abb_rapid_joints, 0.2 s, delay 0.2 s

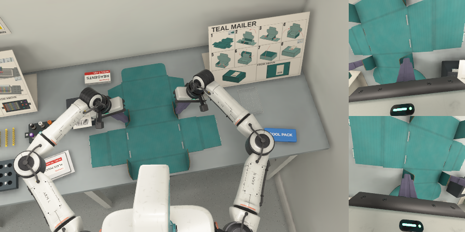R joints 94 25 -90 62 -70 82 -150, 578 -95 60, -4 34 -94, -11 93 35, 0. L joints 98 36 -97 80 -70 74 -132, 552 131 60, 4 -34 -94, -11 93 -34, 0. Torso joints 296. Base. Camera -2 -46 1427, 38 -2 -93, -6 -100 0
T_ROB_R: MoveAbsJ [93.5,24.6,-90.2,62.4,-70.3,82.1,-149.6], vmax, fine, tool0;
T_ROB_R: g_MoveTo 0.0;
T_ROB_L: MoveAbsJ [98.1,36.4,-96.8,80.0,-70.1,74.3,-132.3], vmax, fine, tool0;
T_ROB_L: g_MoveTo 0.0;
Set_torso [295.6];
Set_base [0.0,0.0,0.0];

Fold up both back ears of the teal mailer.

T_ROB_R: MoveAbsJ [91.7,20.8,-93.2,62.5,-70.4,77.0,-147.1], vmax, fine, tool0;
T_ROB_R: g_MoveTo 0.4;
T_ROB_L: MoveAbsJ [94.9,31.3,-97.5,78.1,-72.4,70.3,-129.7], vmax, fine, tool0;
T_ROB_L: g_MoveTo 0.3;
